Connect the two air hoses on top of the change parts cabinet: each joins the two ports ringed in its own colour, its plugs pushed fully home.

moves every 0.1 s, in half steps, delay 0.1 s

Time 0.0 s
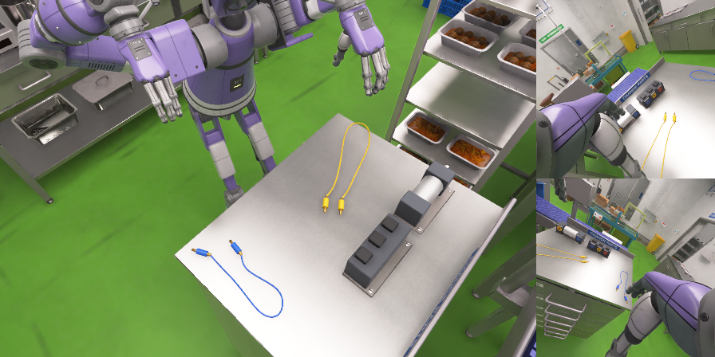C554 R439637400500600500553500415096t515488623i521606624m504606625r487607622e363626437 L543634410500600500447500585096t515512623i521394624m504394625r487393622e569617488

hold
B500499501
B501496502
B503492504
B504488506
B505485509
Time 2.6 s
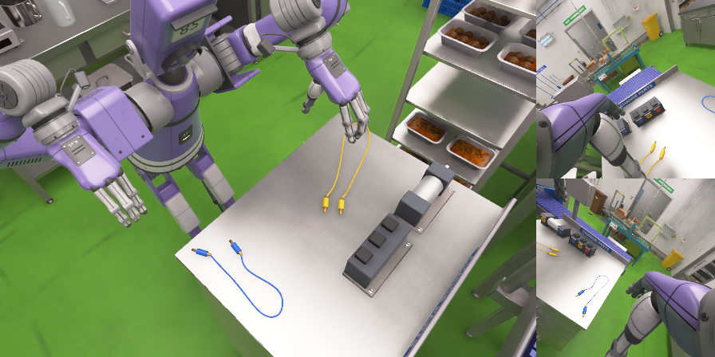C554 R429637335500600500575500433096t515488623i521606624m504606625r487607622e345626348 L525634373500600500425500567096t515512623i521394624m504394625r487393622e529617454

B509474515
B507477513
B506481511
B505485509
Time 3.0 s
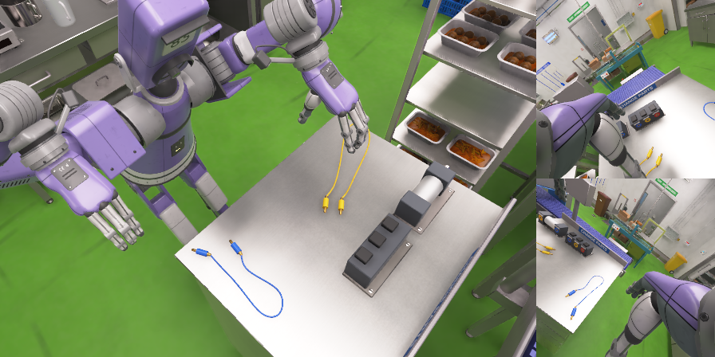C554 R429637325500600500577500437096t515488623i521606624m504606625r487607622e345626335 L524634367500600500423500563096t515512623i521394624m504394625r487393622e524617449

B504488507
B502492504
B501496502
hold
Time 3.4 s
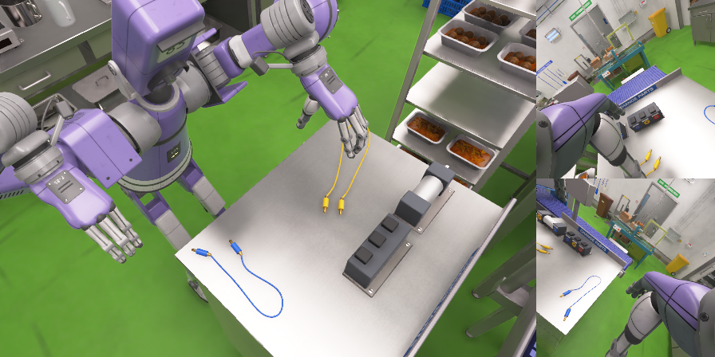C554 R429637321500600500578500438096t515488623i521606624m504606625r487607622e345626331 L523634365500600500422500562096t515512623i521394624m504394625r487393622e522617447

hold
hold
hold
hold
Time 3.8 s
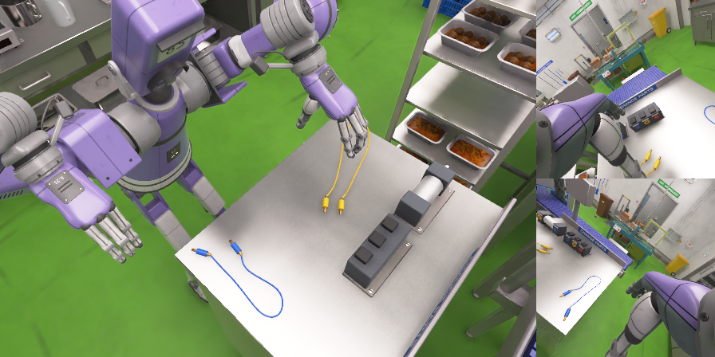C554 R429637321500600500578500438096t515488623i521606624m504606625r487607622e345626331 L523634365500600500422500562096t515512623i521394624m504394625r487393622e522617447

Lm500502500
Li498500500m500519499r500511501
Li496500500m500544485r500542494
Li495500500m502556462r502564467
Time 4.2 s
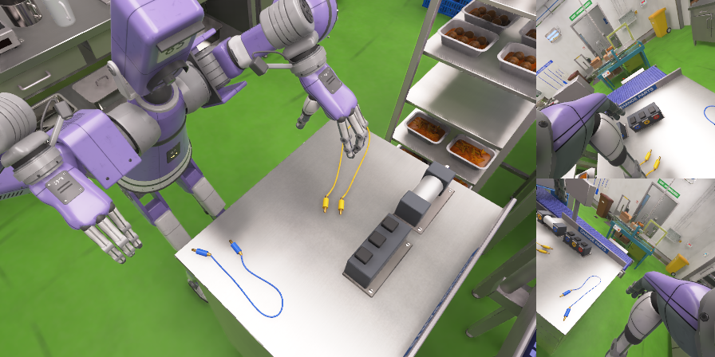C554 R429637321500600500578500438096t515488623i521606624m504606625r487607622e345626331 L523634365500600500422500562096t515512623i520394624m504405625r487399622e522617447

Lm502543456r503553448
Li498500500m502519468r503525455
Lm501505486r501504475
Lm500501494r500500491
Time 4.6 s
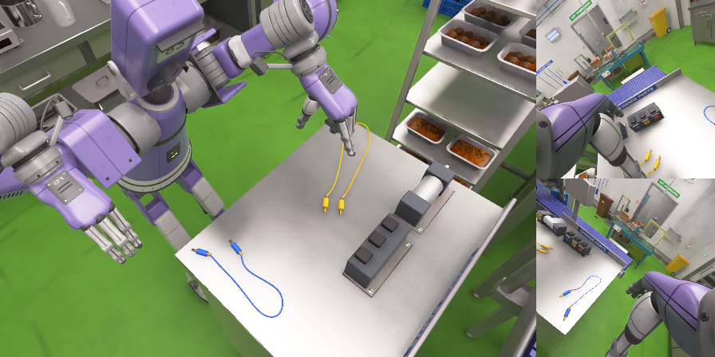C554 R429637321500600500578500438096t515488623i521606624m504606625r487607622e345626331 L523634365500600500422500562072t515512623i516396624m506456580r490460572e522617447

Lm500500495r500500496
hold
L500498496498502499500
L503496490495506497500
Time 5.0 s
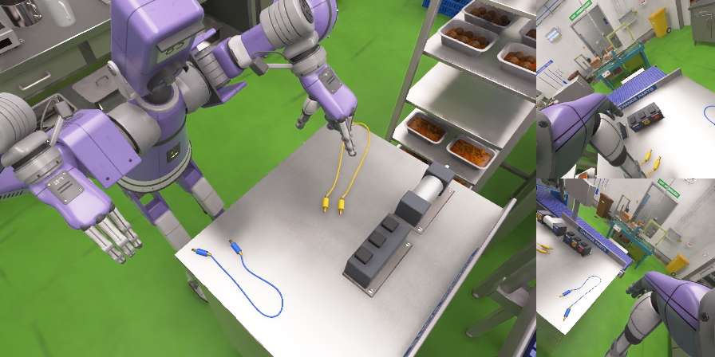C554 R429637321500600500578500438096t515488623i521606624m504606625r487607622e345626331 L523634365500600500422500562072t515512623i516395624m506456575r490460567e522617447

L505492484491512495500
L508488479486516492500
L509484473483520490500
L510478467478522485500
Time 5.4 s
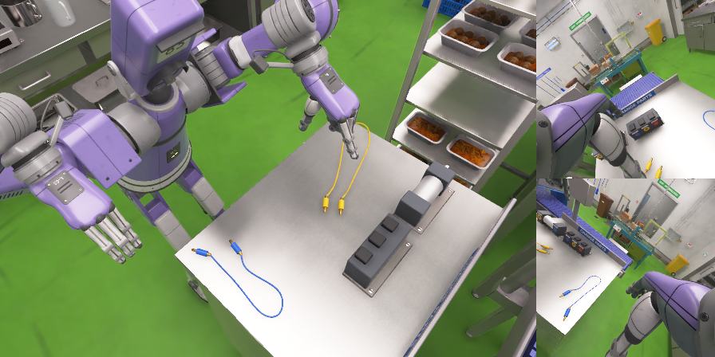C554 R429637321500600500578500438096t515488623i521606624m504606625r487607622e345626331 L525632361504600492428508569072t515512623i516395624m506456574r490460567e524619448

L513474461477526480500
L518466457474528473500e509514512
L524460454470530464500
L530458452469530454500
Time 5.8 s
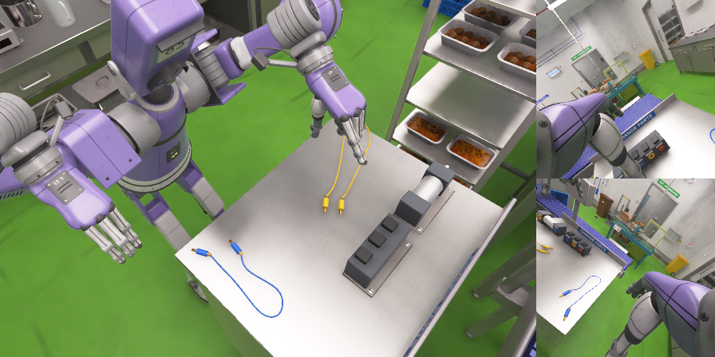C554 R429637321500600500578500438096t515488623i521606624m504606625r487607622e345626331 L528625352516595474445531577072t515512623i516395624m506456574r490460567e525622449

L537458452469526445500
L539462456474520441500
L535464460479516437500e515534497
L526466462482516432500e517540491
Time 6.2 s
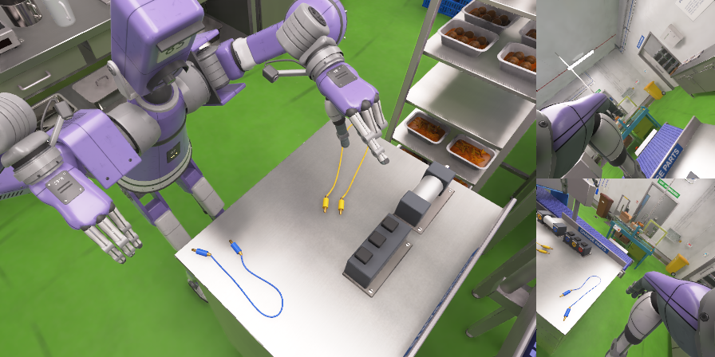C554 R429637321500600500578500438096t515488623i521606624m504606625r487607622e345626331 L537616342544576452478561576072t515512623i516394624m506456574r490460567e528627450

L520468465482514427500
L509468468482514423500
L494472474485516418500
L480474479488516412500
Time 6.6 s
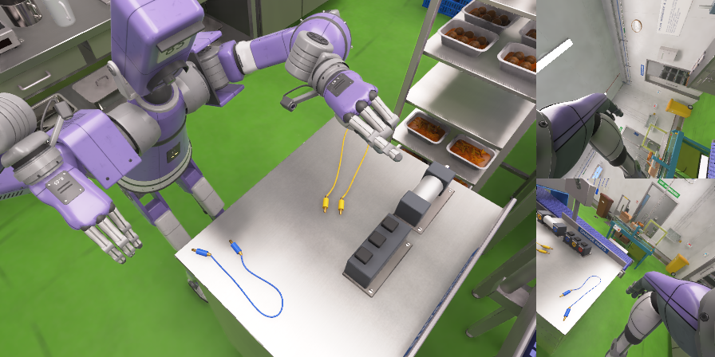C554 R429637321500600500578500438096t515488623i521606624m504606625r487607622e345626331 L541607335569539439521570568072t515512623i516394624m506456574r490460567e531634448

L464472486491514403500
L447468495492514389500
L430470506495512377500
L417480517494508365500
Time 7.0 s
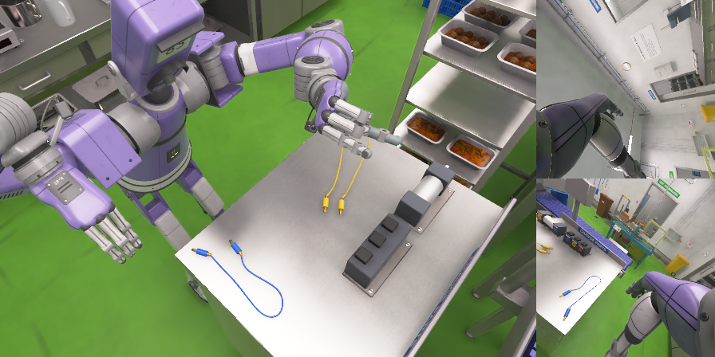C554 R429637321500600500578500438096t515488623i521606624m504606625r487607622e345626331 L532599332569482430570538560072t515512623i516394624m506456574r490460567e533640450

L407494525497506357500
L406520527500504352500
L415548527501504353500
L429574526505504355500
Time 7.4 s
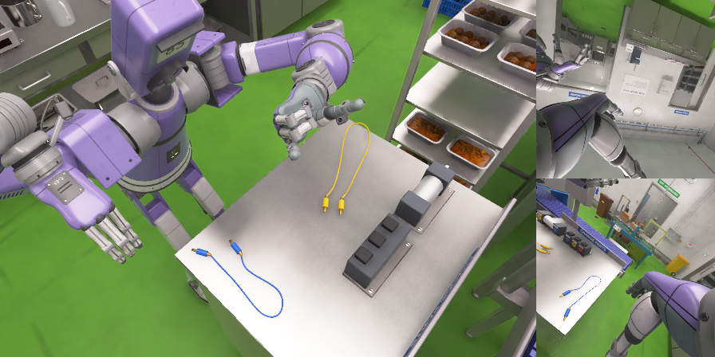C554 R429637321500600500578500438096t515488623i521606624m504606625r487607622e345626331 L511599337517432429571458557072t515512623i516394624m506456574r490460567e533641456

L448596526507504359500e500500532
L471610527511504361500e498498531
L496622528515504366500e498502527
L521620531518504372500e497498526
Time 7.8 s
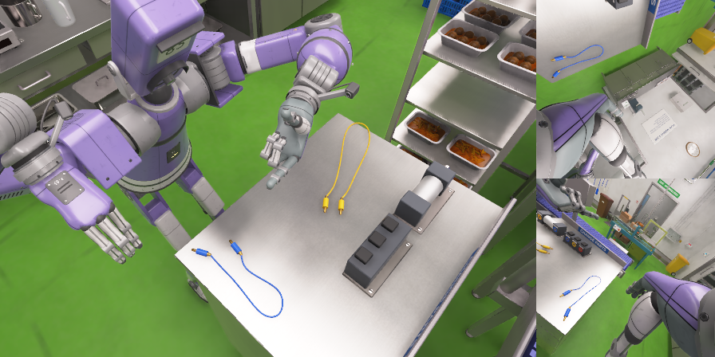C554 R429637321500600500578500438096t515488623i521606624m504606625r487607622e345626331 L499620342453454425503414551072t515512623i516394624m506456574r490460567e533641462

L545620535524504378500e498502524
L560606539526504386500e496498523
L573594542528502399500e496498523
L581578547532500408500e496498523
